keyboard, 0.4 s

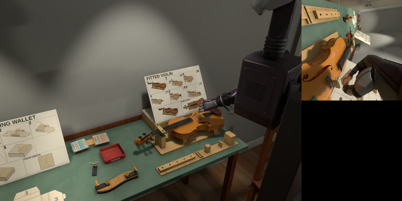R 296 733 1185, -35 71 61, -91 -8 -42, 13, tips 13 22 104, 13 57 105, 5 37 62, -8 34 55, -17 33 50. Base. Camera 903, -1 49 87, 100 1 0

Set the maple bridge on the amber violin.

> d25 r65 s45 x1
